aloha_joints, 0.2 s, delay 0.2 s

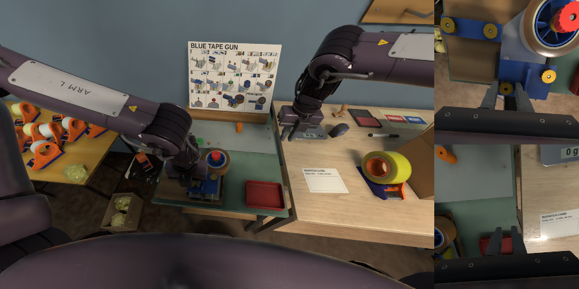R joints 129 39 -124 104 -75 26 -31, 484 -207 1042, 0 0 -100, 0 -100 0, 16. L joints 120 34 -117 137 -66 10 12, 315 111 962, 0 0 -100, 4 -100 0, 30. Torso joints 734. Base. Head 6 53. Camera 130 7 1437, 60 6 -80, 10 -100 0
[2.097, 0.588, -2.041, 2.388, -1.149, 0.175, 0.205, 0.27, 2.244, 0.682, -2.173, 1.815, -1.306, 0.456, -0.533, 0.15, 0.734, 0.000, 0.000, 0.000, 0.099, 0.918]

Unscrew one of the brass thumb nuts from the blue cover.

[2.149, 0.564, -2.100, 2.391, -1.090, 0.188, -0.743, 0.27, 2.243, 0.682, -2.173, 1.815, -1.304, 0.454, -0.532, 0.15, 0.735, 0.000, 0.000, 0.000, 0.101, 0.918]
